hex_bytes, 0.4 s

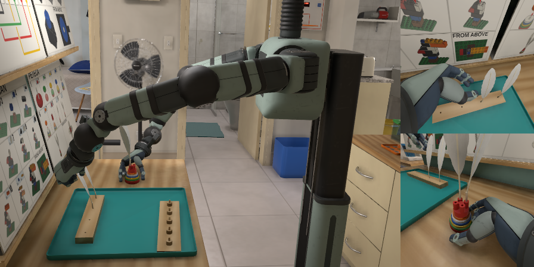R -220 552 1365, 20 71 -68, -96 1 -28, 44, tips 13 0 104, 13 78 106, 5 36 62, -8 34 55. L -320 421 1046, 11 65 76, 88 -41 22, 18, tips 13 -24 104, 20 -54 105, 5 -55 105, -8 -34 56. Base. Camera 1364, 1 27 96, 100 -4 0

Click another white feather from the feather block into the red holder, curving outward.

7F27FA7E58008008007608038108007FF7F48008008008008008008008207F18A07EB7F5811C70800800800800800800800800800800800800800800800
